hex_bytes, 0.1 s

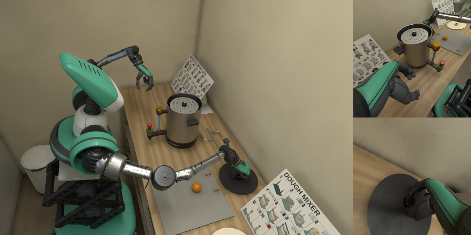R 391 1009 759, -1 100 -1, 100 1 3, 35, tips 15 21 125, 24 71 126, 6 70 126, -10 40 66, -21 39 60. L -152 764 1178, -19 90 -39, -98 -15 12, 37, tips 15 -20 124, 24 -73 125, 6 -73 125, -10 -40 66, -22 -39 60. Base. Camera 1034, 4 64 77, 100 -6 0

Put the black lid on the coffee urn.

7F97F98017FA7E6801D5580080F8008007EC8008007E98008008008008008008008008008008008008009C2800800800800800800800800800800800800800800800800800800
